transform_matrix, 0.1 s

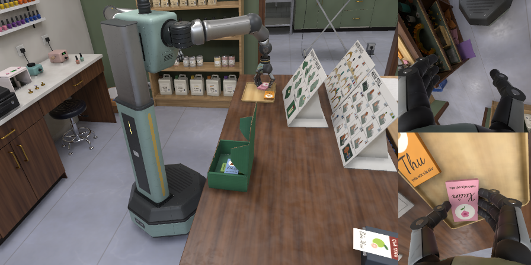R 624 -350 28, 1 0 -100, -9 100 0, 51, tips 0 -36 145, 23 33 146, 0 33 147, -23 33 146. L 401 216 156, 0 -44 -90, -1 90 -44, 102, tips 0 61 145, 23 -59 147, 0 -59 147, -23 -60 147. Base. Camera -936 -1298 819, 60 60 -53, 67 -74 -8
right matrix: -0.996 -0.092 0.013 0.624 -0.092 0.996 -0.001 -0.350 -0.013 -0.003 -1.000 0.028; gripper: 0.051; thumb: 0.000 -0.036 0.145; index: 0.023 0.033 0.146; middle: 0.000 0.033 0.147; ring: -0.023 0.033 0.146
left matrix: -1.000 -0.006 0.001 0.401 -0.006 0.899 -0.439 0.216 0.002 -0.439 -0.899 0.156; gripper: 0.102; thumb: 0.000 0.061 0.145; index: 0.023 -0.059 0.147; middle: 0.000 -0.059 0.147; ring: -0.023 -0.060 0.147
base: 0.000 0.000 0.000

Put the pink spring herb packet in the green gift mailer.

right matrix: -0.996 -0.092 0.014 0.622 -0.092 0.996 -0.001 -0.349 -0.013 -0.002 -1.000 0.062; gripper: 0.036; thumb: 0.000 -0.023 0.142; index: 0.023 0.026 0.145; middle: 0.000 0.024 0.146; ring: -0.023 0.027 0.145
left matrix: -1.000 -0.005 0.003 0.401 -0.006 0.899 -0.439 0.216 0.000 -0.439 -0.899 0.156; gripper: 0.103; ring: -0.023 -0.059 0.147
